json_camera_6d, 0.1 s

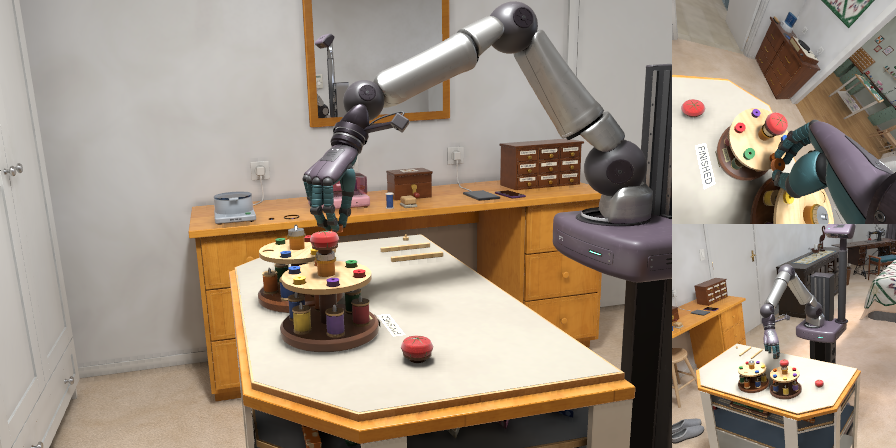R 1 -3 1082, 6 97 22, -65 21 -73, 14, tips 15 31 124, 24 61 125, 6 60 125, -10 41 59, -21 41 54. Base. Camera 432, -5 -97 -23
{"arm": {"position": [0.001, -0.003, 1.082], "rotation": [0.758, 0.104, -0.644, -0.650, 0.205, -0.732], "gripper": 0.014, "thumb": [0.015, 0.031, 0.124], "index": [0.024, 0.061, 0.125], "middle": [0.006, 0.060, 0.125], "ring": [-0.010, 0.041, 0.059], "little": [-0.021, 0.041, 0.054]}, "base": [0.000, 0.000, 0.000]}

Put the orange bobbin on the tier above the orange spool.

{"arm": {"position": [-0.055, -0.009, 1.118], "rotation": [0.744, 0.108, -0.660, -0.666, 0.203, -0.718], "gripper": 0.000, "thumb": [0.016, 0.036, 0.123], "index": [0.023, 0.058, 0.124], "middle": [0.006, 0.058, 0.124], "ring": [-0.010, 0.041, 0.060], "little": [-0.021, 0.041, 0.054]}, "base": [0.000, 0.000, 0.000]}
